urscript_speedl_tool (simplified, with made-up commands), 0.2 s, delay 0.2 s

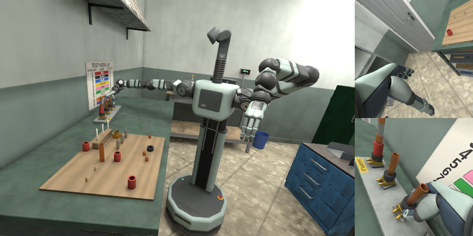R -503 391 1238, 16 95 -28, -87 0 -49, 31, tips 13 17 105, 20 61 105, 6 61 106, -8 34 56. L 271 212 517, 0 100 0, 50 0 86, 81, tips 13 10 103, 18 -89 104, 3 -89 105, -11 -90 102. Base. Camera 455, 4 34 94, 99 -11 0

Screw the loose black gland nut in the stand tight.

right: speedl(in_tool([-0.002, 0.000, 0.001, -0.16, 0.00, 0.48]), a=5)
right: rq_move(210)
right: set_thumb([0.003, 0.056, -0.013])
right: set_index([-0.002, -0.022, -0.003])
right: set_middle([0.000, -0.021, -0.007])
right: set_ring([0.000, 0.000, -0.016])
left: speedl(in_tool([-0.001, 0.003, -0.001, 0.00, 0.00, 0.00]), a=5)
left: rq_move(0)
left: set_thumb([0.000, 0.000, 0.000])
left: set_index([0.000, 0.000, 0.000])
left: set_middle([0.000, 0.000, 0.000])
left: set_ring([0.000, 0.000, 0.000])
set_base([0.000, 0.000, 0.00])
